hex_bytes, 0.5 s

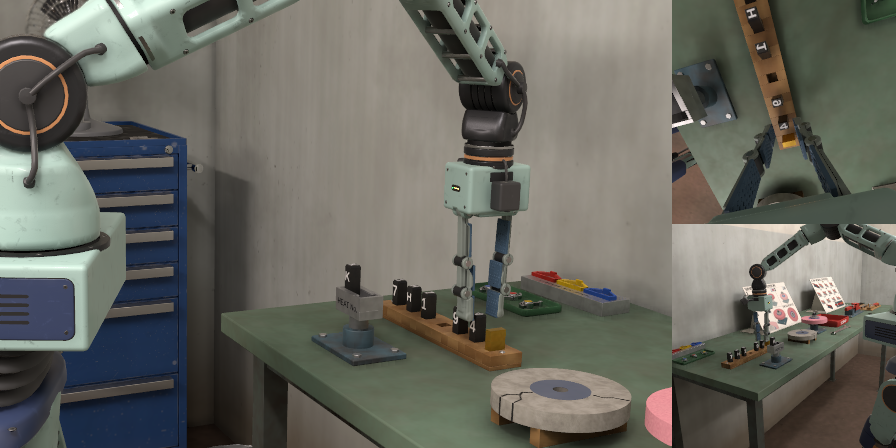R 199 363 1387, 0 100 -1, 88 1 47, 34. Base. Camera 1287, 1 19 98, 100 -3 0

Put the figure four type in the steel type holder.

7F77FF896800800800C07800800800
